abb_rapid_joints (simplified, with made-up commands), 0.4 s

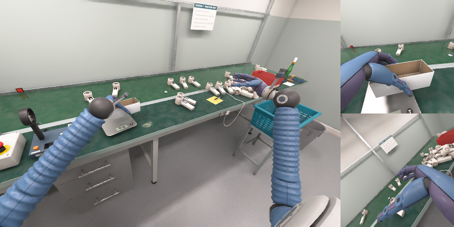R joints 7 37 54 122 66 -60 72, 548 -697 1033, 83 56 -9, 56 -83 2, 116, tips 15 -27 139, 23 111 142, 6 111 142, -11 111 137. L joints 58 11 -51 104 10 -74 88, 804 -176 844, 31 -60 -73, -94 -27 -18, 73, tips 15 3 143, 23 -84 142, 6 -85 142, -10 -86 138. Torso joints 230. Camera 141 -51 1285, 68 -45 -59, -50 -86 8
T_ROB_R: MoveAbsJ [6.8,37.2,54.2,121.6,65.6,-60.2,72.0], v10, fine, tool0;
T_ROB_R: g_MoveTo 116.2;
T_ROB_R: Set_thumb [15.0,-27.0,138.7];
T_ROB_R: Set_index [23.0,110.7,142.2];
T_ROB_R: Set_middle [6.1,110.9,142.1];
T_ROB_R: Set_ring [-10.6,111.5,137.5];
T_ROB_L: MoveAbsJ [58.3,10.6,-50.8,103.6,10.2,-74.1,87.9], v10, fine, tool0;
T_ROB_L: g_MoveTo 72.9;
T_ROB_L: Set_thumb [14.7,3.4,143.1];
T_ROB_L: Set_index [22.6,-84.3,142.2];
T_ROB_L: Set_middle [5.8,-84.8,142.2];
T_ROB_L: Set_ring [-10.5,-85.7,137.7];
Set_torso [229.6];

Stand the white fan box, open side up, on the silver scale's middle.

T_ROB_R: MoveAbsJ [6.8,37.2,54.2,121.5,65.6,-60.2,72.0], v10, fine, tool0;
T_ROB_L: MoveAbsJ [56.2,14.9,-49.4,103.7,10.7,-71.0,87.5], v200, fine, tool0;
T_ROB_L: g_MoveTo 58.0;
T_ROB_L: Set_thumb [14.4,-1.0,144.1];
T_ROB_L: Set_index [23.1,-79.9,141.4];
T_ROB_L: Set_middle [5.8,-82.3,141.2];
T_ROB_L: Set_ring [-10.4,-85.1,137.5];
